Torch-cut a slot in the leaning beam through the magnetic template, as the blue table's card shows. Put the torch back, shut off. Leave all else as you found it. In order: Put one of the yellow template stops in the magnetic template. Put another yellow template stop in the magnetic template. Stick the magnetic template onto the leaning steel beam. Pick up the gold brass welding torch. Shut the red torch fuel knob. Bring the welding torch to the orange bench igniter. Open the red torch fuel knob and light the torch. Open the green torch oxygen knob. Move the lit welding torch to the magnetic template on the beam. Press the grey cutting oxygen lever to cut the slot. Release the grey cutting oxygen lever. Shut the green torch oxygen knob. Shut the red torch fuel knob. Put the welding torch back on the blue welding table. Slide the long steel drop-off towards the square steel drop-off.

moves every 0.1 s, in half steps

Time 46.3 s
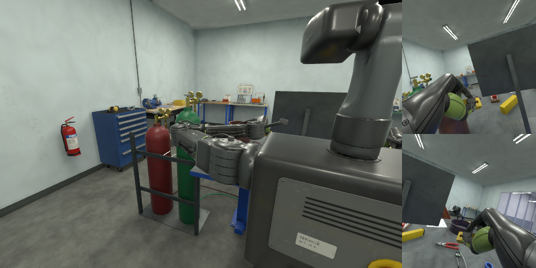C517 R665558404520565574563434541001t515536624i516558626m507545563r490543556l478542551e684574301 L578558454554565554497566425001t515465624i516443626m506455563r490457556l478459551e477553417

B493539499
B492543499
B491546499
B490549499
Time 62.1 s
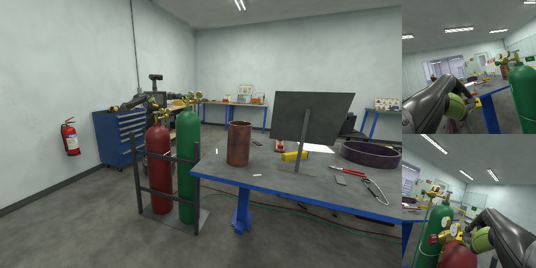C517 R370558730559565451511434426001t516535624i516557625m507545563r490543556l478542551e269574754 L452559788527564428433566534001t515466624i516443626m506455563r490457556l478459551e459553896

B501547477
B501545478
B501542480
B501540481
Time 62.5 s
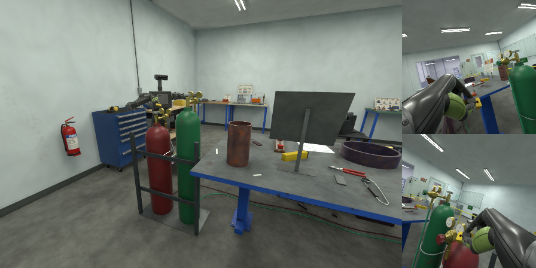C517 R377558739555565447507434426001t516535624i516557625m507545563r490543556l478542551e278574770 L462558792522564427436566538001t515466624i516443626m506455563r490457556l478459551e477553899

B501537482
B501535482
B501532484
B500529486
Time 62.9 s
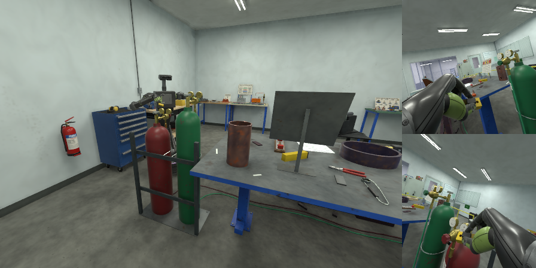C517 R383558745553565445503434425001t516535624i516557625m507545563r490543556l478542551e285574781 L470558793518564425438566542001t515466624i516443626m506455563r490457556l478459551e492553899

B500526487
B500523488
B500520490
B500517492
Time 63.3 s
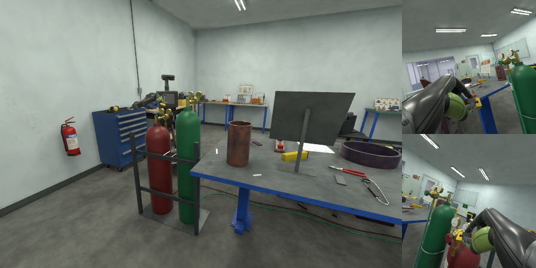C517 R387558749551565443500434425001t516535624i516557625m507545563r490543556l478542551e291574789 L476558794516564425439566544001t515466624i516443626m506455563r490457556l478459551e501553900

B501515493
B501511495
B500508496
B500505497
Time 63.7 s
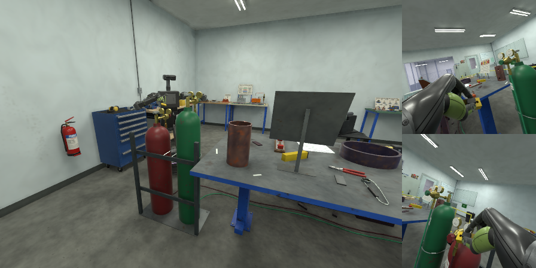C517 R389558750550565442499434425001t516535624i516557625m507545563r490543556l478542551e294574793 L478559794515564425440566545001t515466624i516443626m506455563r490457556l478459551e506553900

hold
B500502499
B501505498
B503509496
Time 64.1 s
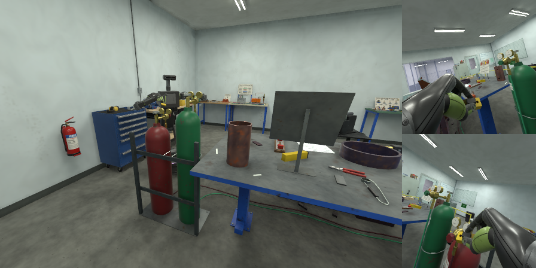C517 R388558750550564442499434425001t516535624i516557625m507545563r490543556l478542551e295574794 L478558794514564425440566545001t515466624i516443626m506455563r490457556l478459551e507553899

Rt502531486 B505512494
B506516492
B507520491
B508523489
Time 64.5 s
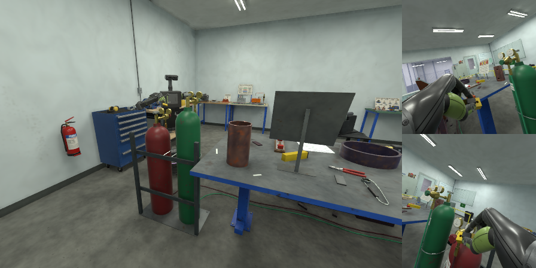C517 R393559751548565441497434425001t515535624i516557625m507545563r490543556l478542551e300574796 L484558792512564424441566547001t515466624i516443626m506455563r490457556l478459551e515553897

B509526487
B510529485
B512533484
B513536483
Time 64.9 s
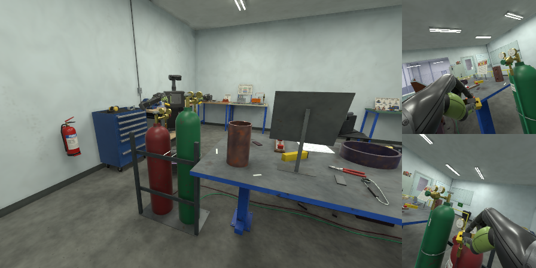C517 R400558752545564438493434425001t515535624i516557625m507545563r490543556l478542551e309574801 L493558789509564424444566549001t515466624i516443626m506455563r490457556l478459551e528553892

B514539481
B515542480
B516545478
B517547477
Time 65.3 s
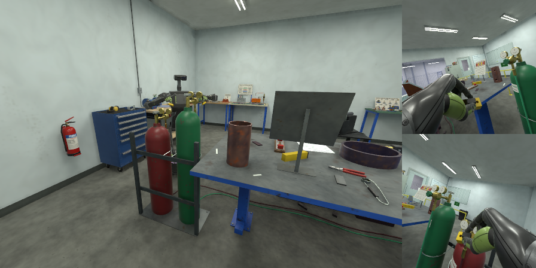C517 R411558752541565436489434426001t515535624i516557625m507545563r490543556l478542551e322574807 L507558783504564423447566553001t515466624i516443626m506455563r490457556l478459551e547553885

B518550476
B519552475
B520554473
B521557472
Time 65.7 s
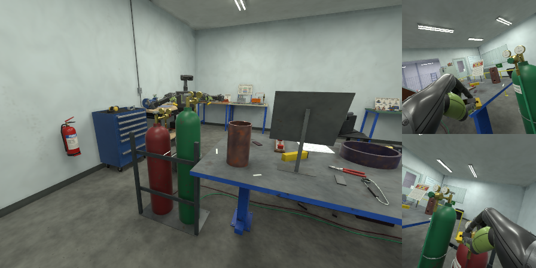C517 R425558752536565433483434427001t515535624i516557625m507545563r490543556l478542551e340574813 L522558776498564423451566557001t515466624i516443626m506455563r490457556l478459551e570553874

B522559471
B523561470
B524563469
B524564469
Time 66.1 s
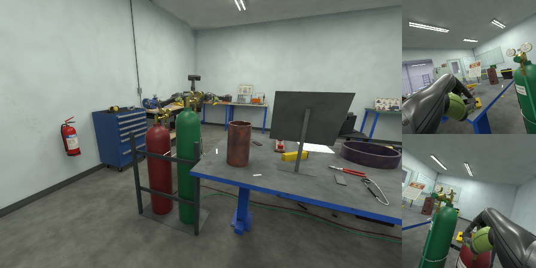C517 R440558750530565430476434429001t515535624i516557625m507545563r490543556l478542551e361574819 L539558765491564424456566561001t515466624i516443626m506455563r490457556l478459551e595553858

B524566468
B525567467
B525568467
B526568467
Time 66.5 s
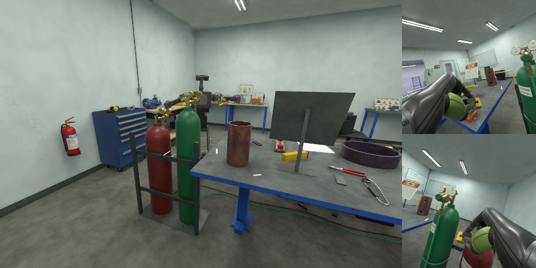C517 R457558747523565427469434432001t515535624i516557625m507545563r490543556l478542551e384574823 L557558752484564425463566565001t515466624i516443626m506455563r490457556l478459551e622553839

B526568466
B526569466
Rt504531486 B526569466
B526569466
